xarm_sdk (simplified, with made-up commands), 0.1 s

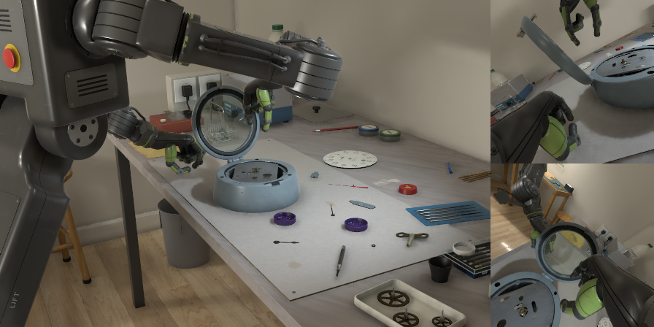R 500 -118 161, 0 8 -100, 29 96 7, 27, tips 15 17 125, 15 76 126, 6 43 75, -10 40 66, -21 39 60. L 432 42 25, 22 -29 -93, -91 29 -31, 0, tips 18 -36 105, 19 -56 106, 6 -43 73, -10 -40 65, -21 -39 59. Base. Camera -620 -997 554, 73 60 -33, 62 -78 -4
right.set_servo_cartesian([500.0, -118.1, 160.6, 175.8, -1.3, 163.5])
right.set_gripper_position(243)
right.move_thumb(15.2, 17.4, 124.7)
right.move_index(15.4, 76.1, 125.7)
right.move_middle(5.9, 43.5, 74.6)
right.move_ring(-10.1, 39.9, 66.3)
right.move_little(-21.4, 38.8, 59.8)
left.set_servo_cartesian([431.7, 41.8, 25.2, -161.7, -11.6, -111.6])
left.set_gripper_position(0)
left.move_thumb(18.2, -35.6, 104.7)
left.move_index(19.1, -56.0, 105.8)
left.move_middle(6.1, -43.4, 73.3)
left.move_ring(-10.0, -40.3, 65.3)
left.move_little(-21.4, -39.1, 58.6)
base.move(0.0, 0.0, 0.0)

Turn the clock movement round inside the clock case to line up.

right.set_servo_cartesian([481.8, -128.1, 152.7, 175.1, -1.3, 172.5])
right.move_thumb(15.3, 17.3, 124.7)
right.move_index(15.3, 76.2, 125.7)
right.move_middle(5.8, 42.9, 74.3)
right.move_little(-21.4, 38.9, 59.4)
left.set_servo_cartesian([432.0, 42.1, 25.6, -161.7, -11.5, -111.5])
left.set_gripper_position(20)
left.move_thumb(18.0, -33.9, 105.8)
left.move_index(18.2, -59.8, 107.5)
left.move_middle(6.0, -43.3, 73.4)
left.move_ring(-10.0, -40.2, 66.2)
left.move_little(-21.1, -39.3, 59.5)
base.move(0.1, 0.1, 0.0)
